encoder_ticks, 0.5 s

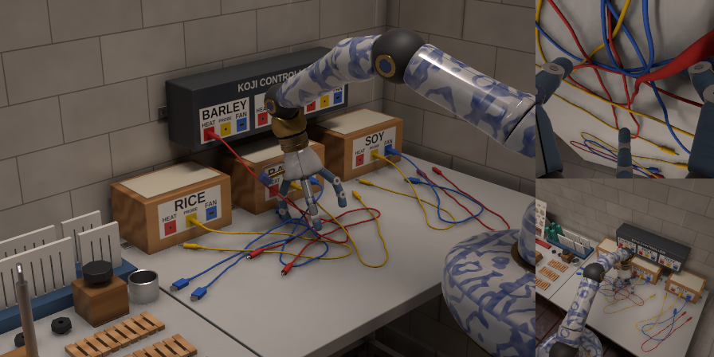R joints -14 62 -12 61 6 74 43, 589 51 837, -28 -11 -95, 75 -64 -15, 124, tips 0 -70 147, 60 35 147, -61 35 147. Torso joints 534. Base. Camera -500 1107 1548, 70 -60 -38, -65 -76 -1
1893,2755,1910,2746,2119,2894,2538,124,0,-70,147,60,35,147,-61,35,147,534,0,0,2048

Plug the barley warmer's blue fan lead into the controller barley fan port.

1887,2766,1913,2725,2130,2906,2564,124,0,-70,147,60,35,147,-61,35,147,534,0,0,2048
